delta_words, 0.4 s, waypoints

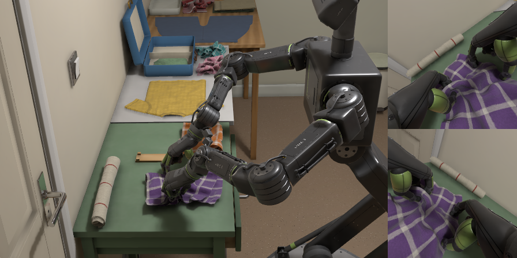R -80 1033 1497, 0 98 -18, -99 -3 -15, 62, tips 15 8 124, 23 83 125, 7 88 125, -10 40 66, -21 39 60. L -82 1036 1376, 2 98 17, 98 2 -20, 0, tips 19 -49 116, 23 -63 124, 6 -61 121, -9 -40 60, -21 -39 54. Base. Camera 1828, -2 50 87, 100 3 0

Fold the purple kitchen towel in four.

R right 1 down 5 away 1 tipaway 0 close 23t500506500i500492500m499494500r500500499l500500500 L right 1 down 3 near 1 tipaway 0t501482491i498520494m499519495r500499496l500499498 B500500500
